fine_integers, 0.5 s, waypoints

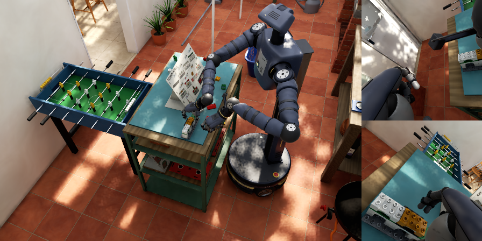R 571 91 992, 0 0 -100, 86 -52 1, 57, tips 15 10 124, 24 82 125, 6 82 125, -10 40 62, -21 39 56. L 477 300 1114, 0 0 -100, -100 0 0, 35, tips 15 -12 111, 15 -81 112, 6 -43 74, -10 -40 66, -21 -39 59. Base. Camera 702 1341 2437, -3 -65 -76, -99 13 -7
57079,9131,99153,27294,15433,23,5708,1472,1025,12425,2399,8224,12496,620,8241,12494,-979,4015,6177,-2147,3947,5605,47704,30035,111399,-22210,22187,-22,3543,1516,-1187,11105,1525,-8121,11189,639,-4340,7371,-964,-4000,6613,-2146,-3898,5948,0,0,0

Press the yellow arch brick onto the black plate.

54728,10594,98055,27367,15492,48,5652,1472,1118,12442,2396,8257,12490,616,8309,12483,-978,4005,6485,-2161,3974,5826,47685,30073,111390,-22210,22186,-25,3559,1517,-1167,11103,1523,-8125,11184,641,-4298,7301,-969,-4006,6557,-2128,-3894,5953,-2,0,3
